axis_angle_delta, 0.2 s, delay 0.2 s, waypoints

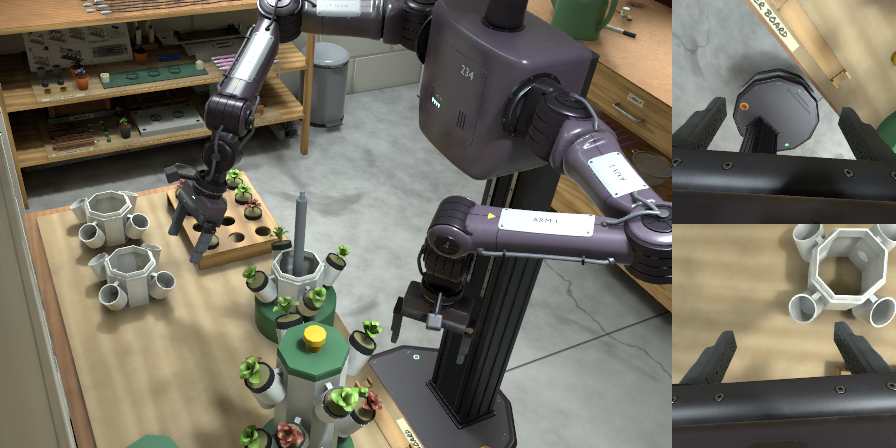R 635 -134 174, 44 9 -89, 13 -99 -4, 95. L 324 305 189, 0 0 -100, 69 -72 0, 110. Base. Camera 926 983 1138, -39 -68 -62, -89 44 8

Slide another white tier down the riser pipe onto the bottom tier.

right position: 4.7 -6.2 -3.0; rotation: -0.05 -0.91 -0.42 16.0; gripper: 11.0
left position: 0.0 0.0 0.0
base: 0.0 0.1 0.0
